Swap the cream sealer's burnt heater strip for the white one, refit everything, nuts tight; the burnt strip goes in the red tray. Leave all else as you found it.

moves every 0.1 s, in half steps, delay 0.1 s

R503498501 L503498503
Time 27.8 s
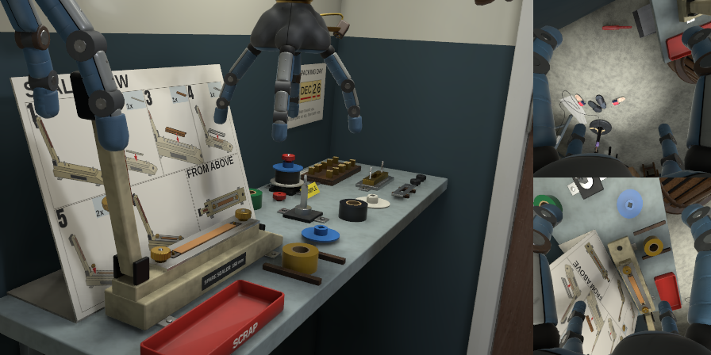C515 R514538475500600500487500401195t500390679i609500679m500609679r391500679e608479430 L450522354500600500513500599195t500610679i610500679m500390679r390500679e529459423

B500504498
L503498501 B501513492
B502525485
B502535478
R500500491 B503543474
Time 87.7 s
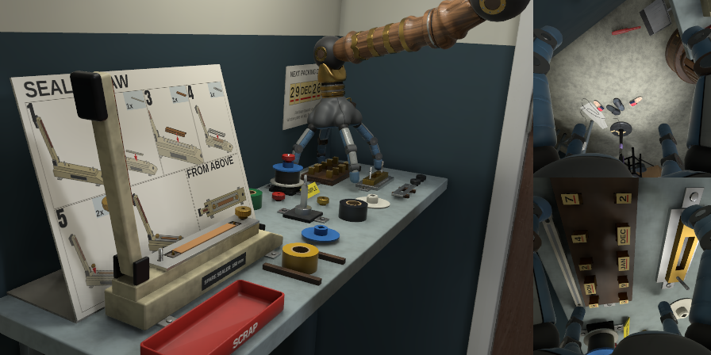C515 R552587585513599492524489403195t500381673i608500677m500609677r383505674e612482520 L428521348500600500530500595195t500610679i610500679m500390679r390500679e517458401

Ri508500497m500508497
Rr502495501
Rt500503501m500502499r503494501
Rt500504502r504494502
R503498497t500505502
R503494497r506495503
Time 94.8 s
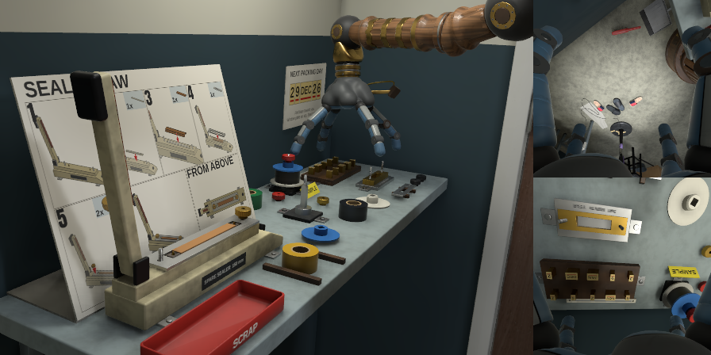C515 R555575577506598482406499466195t500363659i637500662m500637662r362500662e615490506 L428521348500600500530500595195t500610679i610500679m500390679r390500679e517458401

R490526498497512499500
R497514497500504500500
R501502497
hold
hold
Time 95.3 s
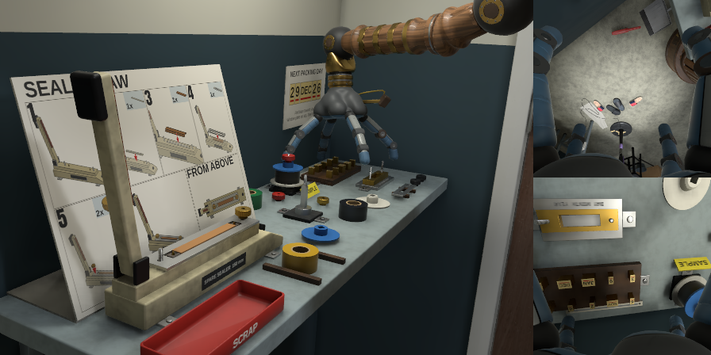C515 R552580576506598480403501475195t500363659i637500662m500637662r362500662e611488510 L428521348500600500530500595195t500610679i610500679m500390679r390500679e517459401

R502508499
R502520499501500502500
R502520499
R500512500
R503506503
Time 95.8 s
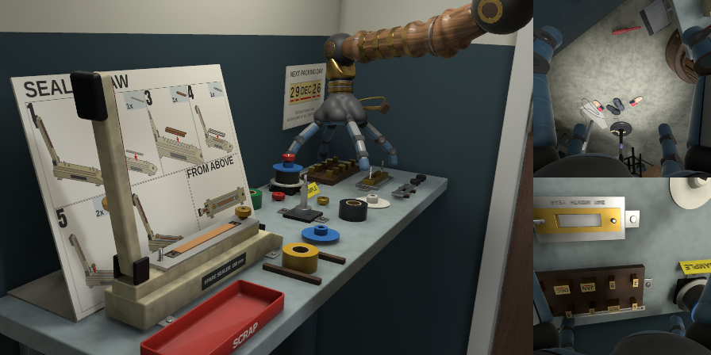C515 R553584577505598480403500475195t500363659i637500662m500637662r362500662e611488510 L428521348500600500530500595195t500610679i610500679m500390679r390500679e517458401

R507500510
R511498519
R514500527
R518498531r499499500
R524498535
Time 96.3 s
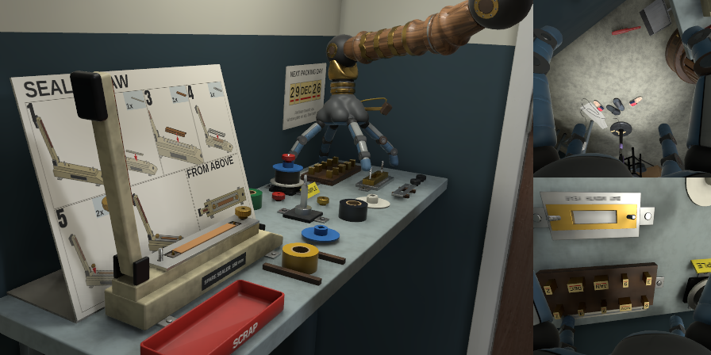C515 R555585582505598481403500475195t500363659i637500662m500637662r362501662e610486514 L428521348500600500530500595195t500610679i610500679m500390679r390500679e517458401

R525498537r500499500
R526496539
R527498536
R526498534r501499501
R521498528r501499501
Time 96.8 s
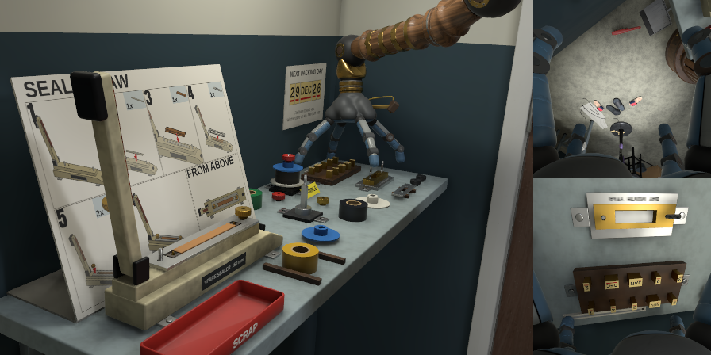C515 R561585593505598481403499475195t500363659i637500662m500637662r361500661e609480522 L428521348500600500530500595195t500610679i610500679m500390679r390500679e517458401

R518498520
R511496510r502500501
hold
hold
hold
R503496501497506499500
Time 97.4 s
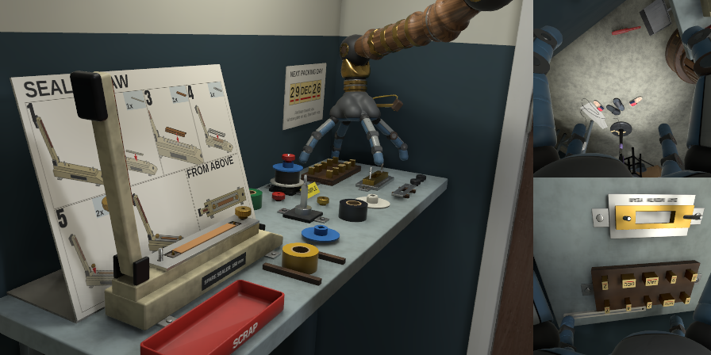C515 R564585598505598481403500475195t500363659i637500662m500637662r362500662e609477526 L428521348500600500530500595195t500610679i610500679m500390679r390500679e517458401

R504494505495512498500
R509496505496514500500
R514498502498516501500
R517498494497518499500r500499500
R515498489497518499500
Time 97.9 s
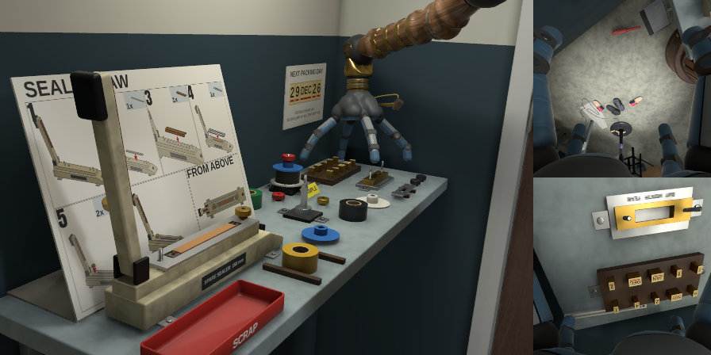C515 R566585599502598479401499487195t500363659i637500662m500637662r362501662e609476528 L428521348500600500530500595195t500610679i610500679m500390679r390500679e517458401

R512498488498516501500
R508498488497512499500
R504498489499506498500
Rr500499500
R502498495498502501500r500499500
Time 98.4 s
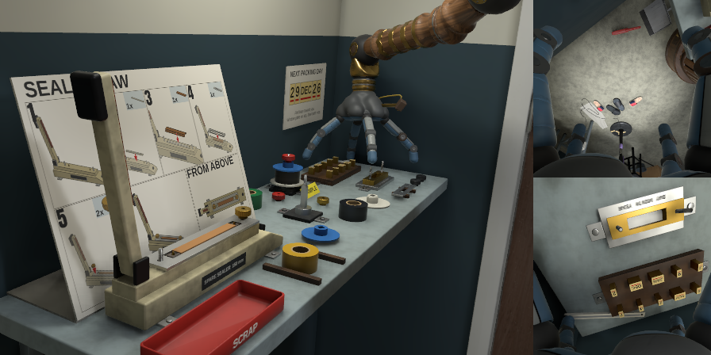C515 R568584597500598479400500498195t500363659i637500662m500637662r362500662e611479525 L428521348500600500530500595195t500610679i610500679m500390679r390500679e517458401

hold
hold
R504498494497506499500
R507498490497514499500
R509498485498518501500
